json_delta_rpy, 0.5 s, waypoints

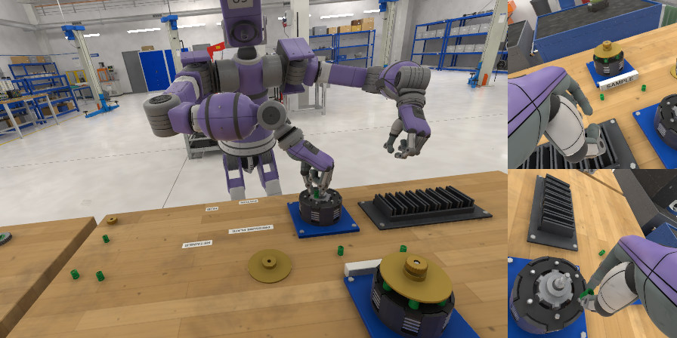R 537 45 113, 0 -1 -100, 64 77 0, 1, tips 15 34 125, 17 57 126, 7 44 63, -10 42 56. L 539 260 166, -7 -37 -93, -98 18 0, 7, tips 18 -31 106, 18 -63 108, 6 -43 74, -10 -40 66. Base. Camera 1045 -217 440, -89 18 -41, 24 97 -9

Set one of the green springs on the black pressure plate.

{"right": {"position": {"x": 0.2, "y": 0.2, "z": -8.2}, "rotation": {"roll": 0.3, "pitch": -0.8, "yaw": -0.5}, "grip": 0.00, "thumb": {"thumb_x": 0.9, "thumb_y": 10.0, "thumb_z": -2.8}, "index": {"index_x": 1.3, "index_y": -10.3, "index_z": -3.3}, "middle": {"middle_x": 0.0, "middle_y": 0.0, "middle_z": -0.1}, "ring": {"ring_x": 0.0, "ring_y": 0.0, "ring_z": -0.1}}, "left": {"position": {"x": 0.0, "y": 0.1, "z": 0.2}, "thumb": {"thumb_x": -0.1, "thumb_y": -0.1, "thumb_z": 0.9}, "index": {"index_x": 0.0, "index_y": 0.3, "index_z": -0.1}, "middle": {"middle_x": -0.1, "middle_y": -0.7, "middle_z": -0.5}, "ring": {"ring_x": 0.0, "ring_y": -0.3, "ring_z": -0.7}}}
